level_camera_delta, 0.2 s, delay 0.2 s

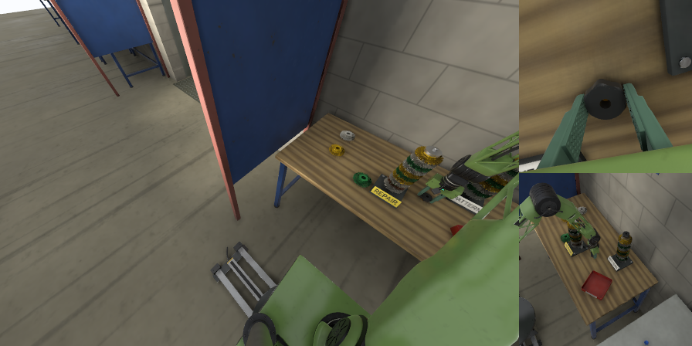R 848 789 422, 0 100 0, -65 0 76, 46. Base. Camera 801, 0 81 59, 100 0 0

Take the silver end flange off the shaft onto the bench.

R500500500500501500516 B500500500
